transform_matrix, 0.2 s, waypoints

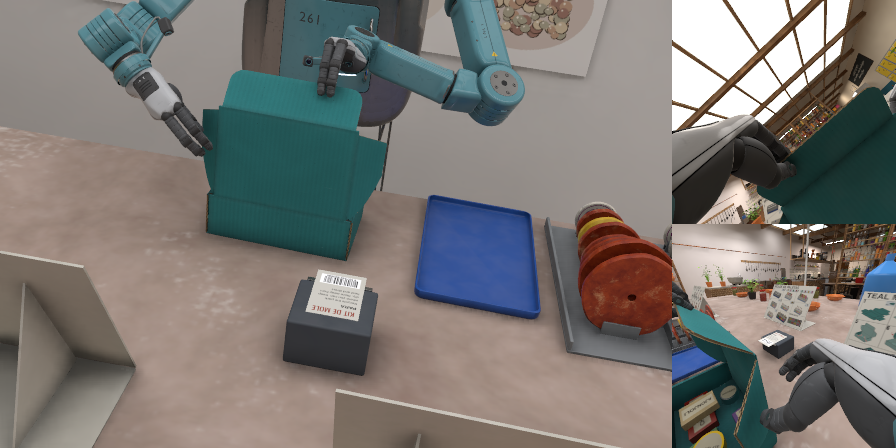R 588 -144 190, -28 61 -74, 91 42 0, 55, tips 15 12 124, 21 82 125, 5 82 125. L 536 50 285, 85 -5 -52, -52 2 -85, 0, tips 15 -42 123, 21 -53 126, 5 -54 125. Base. Camera 1772 187 747, -87 -6 -50, -14 98 12
right matrix: -0.313 0.907 -0.280 0.588 0.673 0.420 0.609 -0.144 0.670 0.002 -0.742 0.190; gripper: 0.055; thumb: 0.015 0.012 0.124; index: 0.021 0.082 0.125; middle: 0.005 0.082 0.125
left matrix: -0.053 -0.518 0.854 0.536 -0.999 0.022 -0.049 0.050 0.007 -0.855 -0.519 0.285; gripper: 0.000; thumb: 0.015 -0.042 0.123; index: 0.021 -0.053 0.126; middle: 0.005 -0.054 0.125
base: 0.000 0.000 0.000

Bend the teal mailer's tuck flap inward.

right matrix: -0.312 0.907 -0.281 0.589 0.673 0.420 0.608 -0.144 0.670 0.001 -0.742 0.190; thumb: 0.016 0.012 0.124; index: 0.021 0.081 0.125; middle: 0.004 0.082 0.125
left matrix: -0.053 -0.390 0.919 0.534 -0.999 0.019 -0.050 0.051 0.002 -0.921 -0.390 0.262; thumb: 0.020 -0.077 0.103; index: 0.019 -0.025 0.111; middle: 0.005 -0.041 0.118
